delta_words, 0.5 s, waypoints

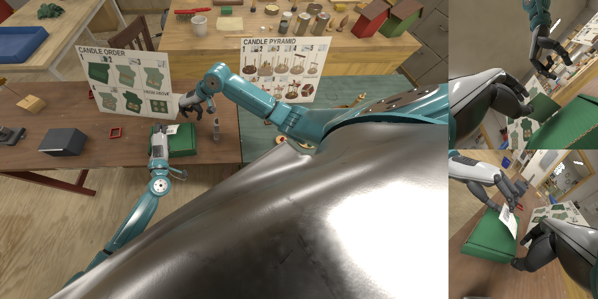R -133 499 412, -3 100 1, -98 -4 22, 22, tips 15 21 124, 15 72 126, 6 44 74. L -232 505 340, -16 50 85, 2 87 -50, 18, tips 15 -30 125, 21 -63 125, 4 -64 125. Base. Camera 649, 0 89 46, 100 0 0

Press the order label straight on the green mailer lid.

R left 28 down 15 tipaway 0 close 1t500500500m500500500 L right 3 down 38 near 18 tipaway 0 close 1t500499499i500500500m500500500 B500500500
